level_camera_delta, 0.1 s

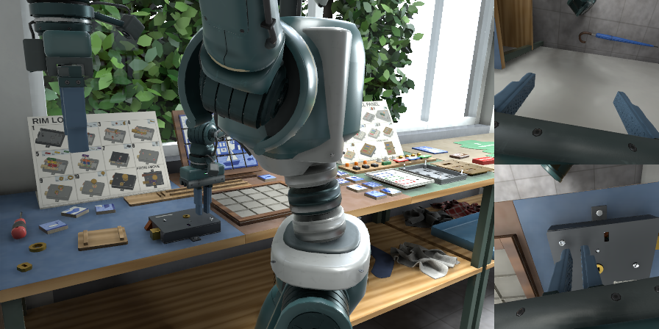R -112 388 1024, 0 100 1, -80 0 -60, 14. L -217 93 507, 1 100 0, 43 0 -90, 110. Base. Camera 452, 0 25 97, 100 -2 0

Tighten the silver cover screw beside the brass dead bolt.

R509500501500449500500 B500500500
